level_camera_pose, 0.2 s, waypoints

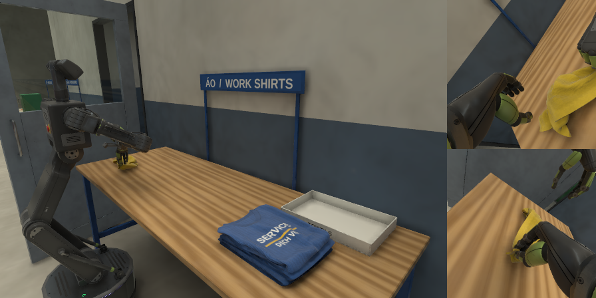R -709 556 1730, -5 100 8, -47 -9 88, 0, tips 15 37 124, 23 51 126, 5 51 126, -13 47 122, -28 49 109. L -781 429 1936, 21 96 18, -95 25 -19, 52, tips 15 -13 124, 21 -80 125, 4 -81 125, -12 -81 122, -28 -83 110. Base. Camera 619, -1 26 96, 100 3 0
R323639683495600508453491588000t500500500i500500500m500500500r500500500l500500500 L305607734521596518405525481052t500500500i500500500m500500500r500500500l500500500 B500500500

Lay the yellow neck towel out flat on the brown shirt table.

R324637679494600508453490588000t506538480i495476488m500489494 L304607734520596518405523481053t500500499r500501500l500501500
